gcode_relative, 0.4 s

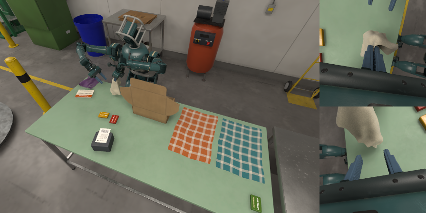R 448 -108 973, 0 68 -73, 100 0 0, 50. L 451 31 1027, -1 -46 -89, -100 0 0, 3. Base. Camera 1314 737 1857, -64 -23 -74, -36 93 2

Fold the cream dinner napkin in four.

T1 G91 G1 X-2.7 Y-0.2 Z5.3 A13.5 B0.1 C0.1 S49.6
T2 G91 G1 X0.3 Y-1.1 Z54.3 A1.9 B0.1 C0.1 S3.3
